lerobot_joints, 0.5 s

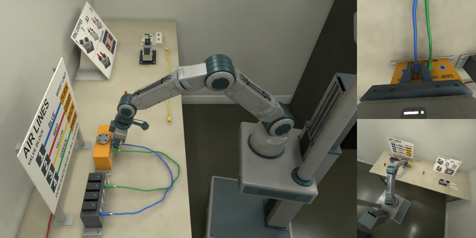R joints -21 42 -13 83 13 38 -7, 702 142 59, 30 6 -95, -18 98 0, 24. Torso joints 479. Base. Camera 361 852 976, 8 -70 -71, -99 -15 4
{"j1.pos": -21.0, "j2.pos": 42.0, "j3.pos": -12.9, "j4.pos": 83.5, "j5.pos": 13.5, "j6.pos": 37.8, "j7.pos": -7.3, "grip.pos": 21, "t1.pos": 479.4, "forward.pos": 0.0, "left.pos": 0.0, "turn_left.pos": 0.0}

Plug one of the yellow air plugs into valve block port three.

{"j1.pos": -11.3, "j2.pos": 32.9, "j3.pos": -5.0, "j4.pos": 92.7, "j5.pos": 13.5, "j6.pos": 38.0, "j7.pos": -27.1, "grip.pos": 21, "t1.pos": 479.4, "forward.pos": 0.3, "left.pos": 0.0, "turn_left.pos": 0.0}
